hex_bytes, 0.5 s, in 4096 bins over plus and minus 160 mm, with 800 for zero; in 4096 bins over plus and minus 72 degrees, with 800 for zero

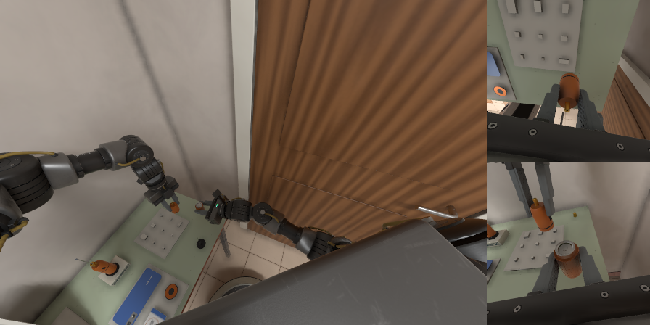R -190 663 324, -87 41 27, 29 0 96, 31. L -297 627 317, 15 97 -16, 54 6 84, 29. Base. Camera 774, 0 75 66, 100 0 0

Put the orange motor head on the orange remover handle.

800800800800800800FF255493C6CD6C8813298FFC800800800
